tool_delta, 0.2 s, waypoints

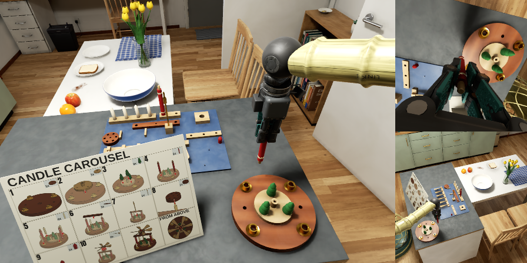R 173 487 499, 0 100 1, 2 1 -100, 14. Base. Camera 698, -2 69 73, 100 4 0

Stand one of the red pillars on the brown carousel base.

R535540505499500501496 B500500500
